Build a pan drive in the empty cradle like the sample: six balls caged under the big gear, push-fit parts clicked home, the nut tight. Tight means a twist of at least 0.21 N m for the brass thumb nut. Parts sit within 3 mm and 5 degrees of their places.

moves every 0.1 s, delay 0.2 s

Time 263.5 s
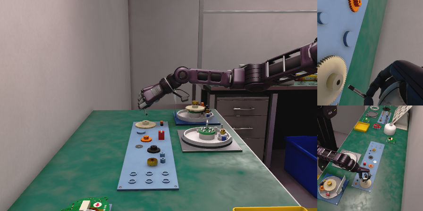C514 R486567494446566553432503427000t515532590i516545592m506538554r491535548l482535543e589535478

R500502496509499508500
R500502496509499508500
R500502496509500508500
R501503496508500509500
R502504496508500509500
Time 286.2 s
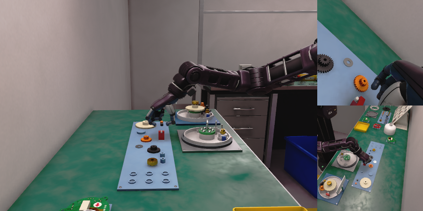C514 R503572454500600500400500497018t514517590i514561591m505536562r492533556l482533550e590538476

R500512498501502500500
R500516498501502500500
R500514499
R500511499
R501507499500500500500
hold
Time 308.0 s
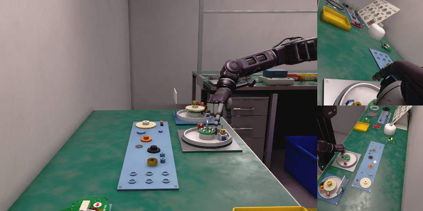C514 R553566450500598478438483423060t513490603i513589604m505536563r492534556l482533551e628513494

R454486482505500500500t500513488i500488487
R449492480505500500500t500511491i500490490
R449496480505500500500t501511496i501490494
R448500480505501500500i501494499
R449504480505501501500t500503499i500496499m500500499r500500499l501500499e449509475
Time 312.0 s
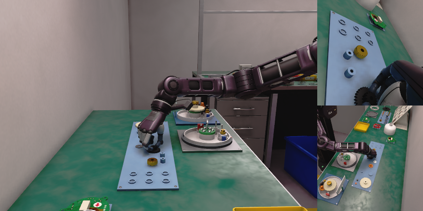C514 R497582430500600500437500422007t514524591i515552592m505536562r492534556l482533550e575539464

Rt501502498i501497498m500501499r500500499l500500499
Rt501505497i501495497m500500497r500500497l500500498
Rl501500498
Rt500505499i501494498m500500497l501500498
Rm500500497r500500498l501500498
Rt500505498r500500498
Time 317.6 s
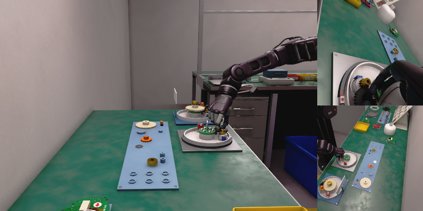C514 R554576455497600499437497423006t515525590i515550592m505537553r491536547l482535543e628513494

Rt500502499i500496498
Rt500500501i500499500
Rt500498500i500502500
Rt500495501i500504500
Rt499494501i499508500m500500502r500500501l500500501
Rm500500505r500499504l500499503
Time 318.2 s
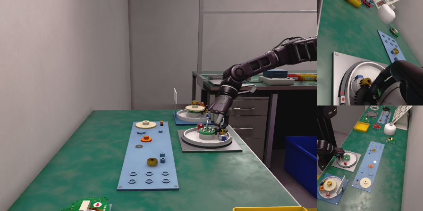C514 R554576455497600499437497423008t515524591i515551592m505537553r491536547l482535543e628513494

Rt499496500i499505500r500499503
Ri500503499m500500505r500499505l501498504
Rt500498499i500501500m500500504r500499504l500500503
Rt500502499i500498499m500500504r500499504l501499504
Rt500505499i500495499m500500501r500500501l501500501
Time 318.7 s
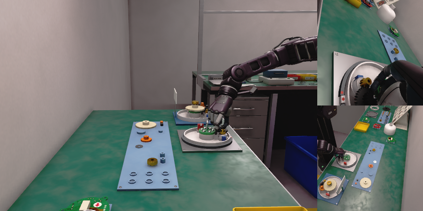C514 R554576455497600499437497423017t514518591i514559591m505537559r491534552l482533547e628513494

Rt501507499i501493498m500500497r500500498l501500498
Rt501501501i500500501m500500501r500500501l500500501
R500499499t500499501
R500492499m500500502r500500502l500500501
R499483499m500500501l500500501
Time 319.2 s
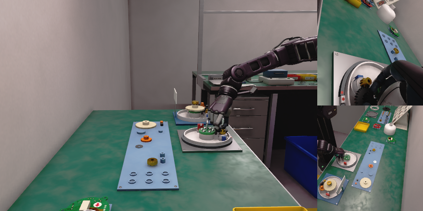C514 R554576455497600499437497423011t514523590i515555591m505537561r491534554l482533549e628513494

R497472499500501500500
R492467499500503500500t500499500i500502500
R476475498500508500500
R459489496500513499500i500501500
R448499496500517499500
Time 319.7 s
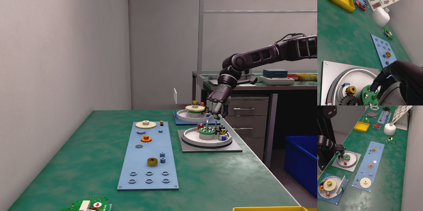C514 R552565455497600499435497424014t514521591i514558592m505537562r491534555l482533550e629510494

R446501496500518499500e458530490
R446502496500518500500
R447502495501518500500
R447504495501518500500
R447506496501518500500
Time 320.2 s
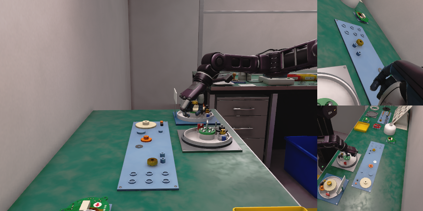C514 R527564454499600499416498446015t514520591i514559592m505537562r491534555l482533550e611524490

R448508496500518500500
R449510496500518500500
R454513496501517500500
R461516497501515500500
R472517498501512500500
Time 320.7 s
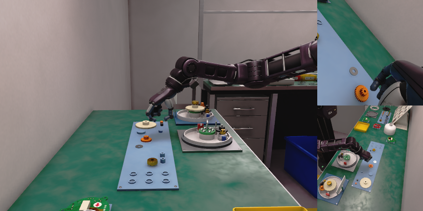C514 R500568452500600499403500474015t514520591i514559592m505537562r491534555l482533550e588532479

R484517499501508500500
R494511499501504501500
hold
hold
hold
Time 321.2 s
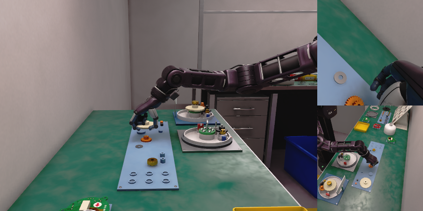C514 R490575452500600499401500490015t514520591i514559592m505537562r491534555l482533550e578536469

hold
hold
R502499500
hold
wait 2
R502506498
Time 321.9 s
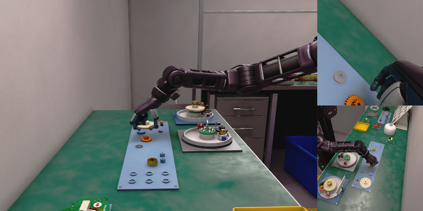C514 R490575452500600499401500490015t514520591i514559592m505537562r491534555l482533550e578536470

R503512498501501500500
R503515498
R501513498
R501511499
R501507499
R500502499500500500500
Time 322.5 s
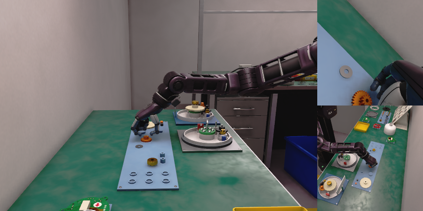C514 R491580452500600500400500490015t514520591i514559592m505537562r491534555l482533550e579538469

R500500499
hold
Rt500505500i500495500
hold
Ri501495500
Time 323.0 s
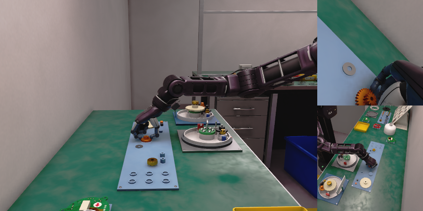C514 R491582452500600500400500490014t514520591i514559592m505537562r491534555l482533550e579539468

Ri501495500
Ri501495500
Rt500501500i500495500
Rt500502500i500495500
Rt501499499i500499499
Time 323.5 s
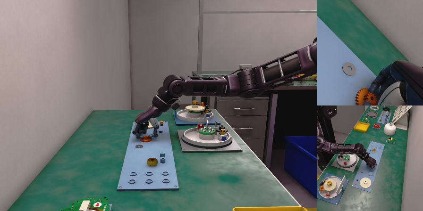C514 R491582452500600500400500490006t514525591i515551592m505537562r491534555l482533550e579539468

Rt501502498i501497498m500500499r500500499l501500499
Rt501505498i501496497m500500497r500500497l501500498
Rt500505498
Rt500505499i500495498m500500497l501500498
Rm500500497r500500498l501500498
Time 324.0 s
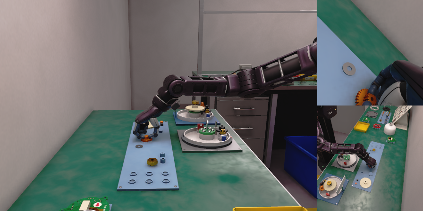C514 R491582452500600500400500490004t515526590i516549591m505537560r491534554l482533549e579539468

Rt500503499i501496499r500500498
Ri501496498m500500497r500500498l500500498
Rr500501498
R501495499
R502487499t500504498l500501499
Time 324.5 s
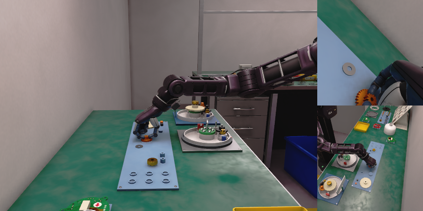C514 R491582452500600500400500490004t514526590i516549592m505537556r492533551l482533546e579539468

R508477500m500501499r500501499
R518470502l500501499
R530468504r500501499l500501499e522486525
R540472506t501505498i501495497m500500499r500501499
R548477507i501494497r500501498l500501499
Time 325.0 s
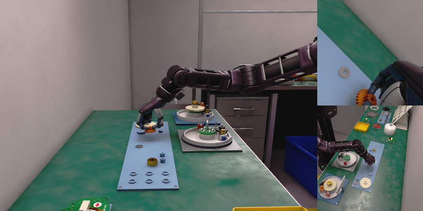C514 R495573452500600500400500490004t514526590i516549592m505538555r492535549l482534545e582536472

R553483507t501506498m500500499
R554488508m500500499l500500499
R554492508500499500500t500506498
R555494508
R555497507
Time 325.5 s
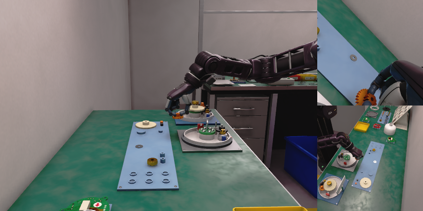C514 R520564456499600501400499490004t515526590i516549592m505538553r492536547l482535543e601529486

R552501507500500499500
R548505507501500499500
R539508505
R527510503
R514510501
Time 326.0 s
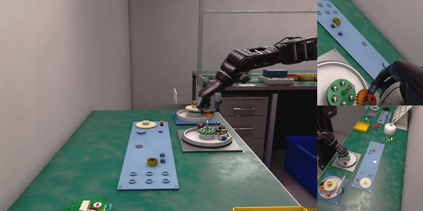C514 R545564460499600502401499490004t514526590i516549592m505538553r492536547l481535543e626513494

R505506500
hold
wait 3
R499500499
hold
R499500499
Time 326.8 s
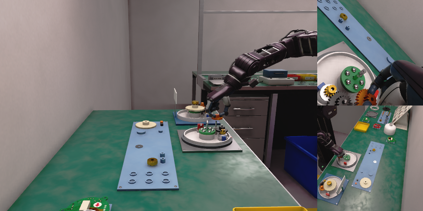C514 R551567461499600502401500490004t514526590i516549592m505538553r492536547l481535543e632506494

hold
hold
R499500499500500501500
R498502498500500503500
R498502498501500504500
R499502498
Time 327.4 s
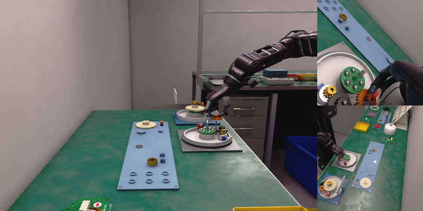C514 R550567461499600501401499490004t514526590i516549592m505538553r492536547l481535543e631507494

R500502498
R500503499
R500505499
R500505499
R500506499
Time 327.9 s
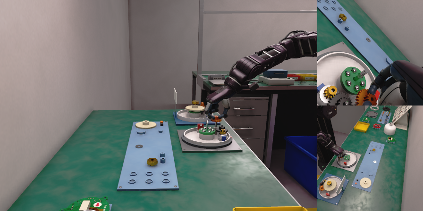C514 R550569461495600502401496490004t514526590i516549592m505538553r492536547l481535543e631507494

R500506499
R500506499t501505499
R499505499
R499505499t501504498i501495497
R500506499t501504498
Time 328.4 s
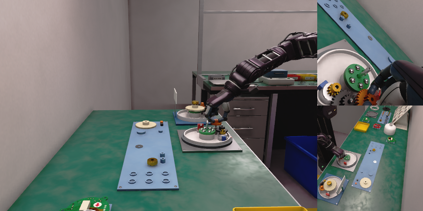C514 R550572460495600502401496490004t514526591i516548592m505538553r492536547l481535543e631508494

R500506499m500500501r500500501
R500505499i500496498
R500504499
hold
R500500499
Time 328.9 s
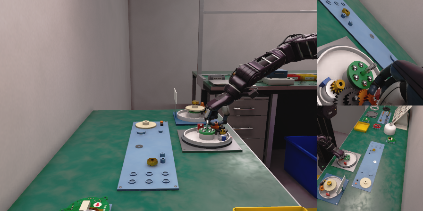C514 R550574460495600502401496490005t515526591i516548592m505538554r492536548l481535543e630510494

hold
Rt500504499l501500501
hold
hold
hold
Rm500500501
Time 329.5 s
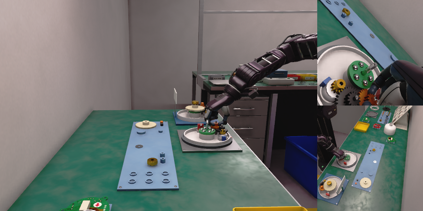C514 R550575460496600502401496490005t514526591i515548592m505538554r492536548l482535544e630510494

Rt500502499i500498499
Rt500499500i500501500m500500499
Rt500497500i500502500m500500499
Rt500495500i500505500
Rt500494500i499508500m500499503r500500501l500500501
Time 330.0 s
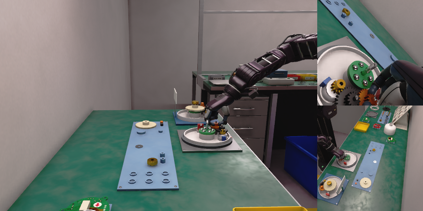C514 R550574460495600502401496490005t514525590i515549592m505538554r492536548l482535544e630510494

Rt500499500m500500505r500500503l500498502
Rm500499506r500498505l500499502
Ri500501500m500500505r500499503
Rm500500504l500500501
Rr500500502l500500501
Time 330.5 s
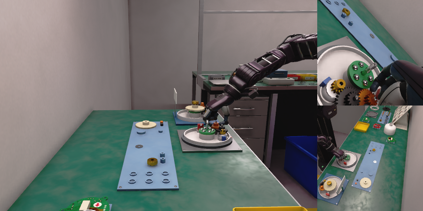C514 R550575460495600502401496490013t514521591i514557592m505537559r492535552l482533546e630510494

Rl500500501
Rl500500501
Rl500500501
R500498499r500499501l500500501
R500491499l500500501
R498482500l501499502
R493475503500502500500
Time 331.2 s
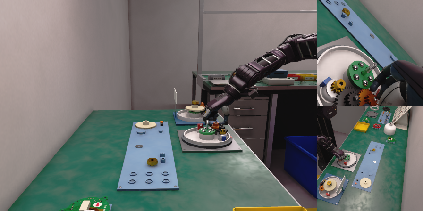C514 R550574460496600502401496490012t514522590i514557592m505537562r492534555l482534548e630510494

R485474507500505500500t499493501i499507500l500500501
R470482513499509500500l500500501
R457493519499512499500t499494500
R451500522499514499500
R450501522500514499500
